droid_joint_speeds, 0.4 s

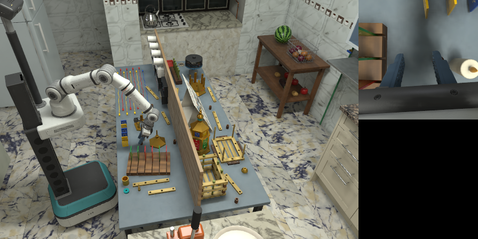R joints 41 60 80 -10 66 -14, 443 -379 78, -42 17 -89, 36 93 0, 42. Torso joints 600. Base. Camera 22 -1674 1369, 37 67 -64, 88 -48 0

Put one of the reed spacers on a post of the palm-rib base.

[0.07, 0.01, -0.03, 0.21, 0.05, 0.26, 0.62, 0.000, 0.000, 0.000, 0.000]
